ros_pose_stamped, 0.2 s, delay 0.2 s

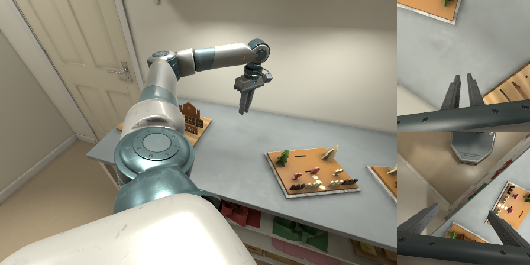R 601 -24 300, 0 0 -100, 0 100 0, 128. L 506 591 156, 0 0 -100, -98 -17 0, 18. Base. Head 69 43. Camera 85 80 603, 26 68 -68, 93 -36 0
right_pose: {position: {x: 0.6006, y: -0.0245, z: 0.3000}, orientation: {x: -0.001, y: -1.000, z: 0.000, w: 0.001}}
right_gripper: {position: 0.1280}
left_pose: {position: {x: 0.5063, y: 0.5914, z: 0.1556}, orientation: {x: -0.766, y: 0.643, z: 0.001, w: 0.000}}
left_gripper: {position: 0.0177}
base: {forward: 0.0000, left: 0.0000, turn_left: 0.000}
head: {pan: 1.205, tilt: 0.751}

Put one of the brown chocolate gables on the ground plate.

right_pose: {position: {x: 0.6005, y: -0.0245, z: 0.3001}, orientation: {x: -0.001, y: -1.000, z: 0.000, w: 0.000}}
left_pose: {position: {x: 0.4253, y: 0.6800, z: 0.1582}, orientation: {x: -0.819, y: 0.574, z: -0.001, w: -0.001}}
base: {forward: 0.0001, left: 0.0000, turn_left: 0.000}
